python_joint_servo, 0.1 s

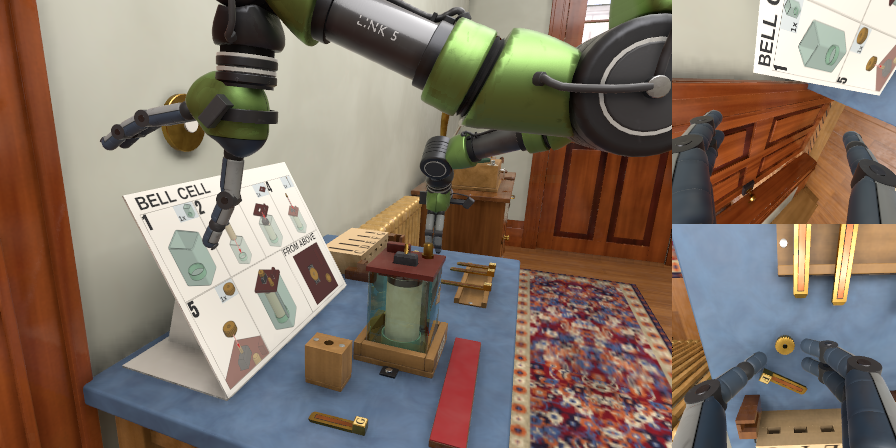R joints 1 17 56 -41 -64 -93, 560 -291 49, -1 2 -100, -31 95 2, 36, tips 0 -27 145, 12 26 146, -12 26 147. L joints 24 8 106 0 -109 0, 562 434 292, 65 29 -71, -64 -29 -71, 126, tips 0 75 145, 12 -74 147, -12 -74 147. Torso joints 816. Base. Camera 127 698 378, 58 -77 -26, -79 -61 1
right.servo_j([0.015, 0.288, 0.976, -0.719, -1.125, -1.628])
right.gripper.move(0.036)
right.move_thumb(0.000, -0.027, 0.145)
right.move_index(0.012, 0.026, 0.146)
right.move_middle(-0.012, 0.026, 0.147)
left.servo_j([0.417, 0.137, 1.853, 0.003, -1.900, 0.007])
left.gripper.move(0.126)
left.move_thumb(0.000, 0.075, 0.145)
left.move_index(0.012, -0.074, 0.147)
left.move_middle(-0.012, -0.074, 0.147)
torso.move(0.816)
base.move(0.000, 0.000, 0.000)

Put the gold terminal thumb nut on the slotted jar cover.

right.servo_j([0.014, 0.301, 0.932, -0.730, -1.102, -1.604])
right.move_thumb(0.000, -0.028, 0.145)
right.move_index(0.012, 0.027, 0.146)
right.move_middle(-0.012, 0.027, 0.146)
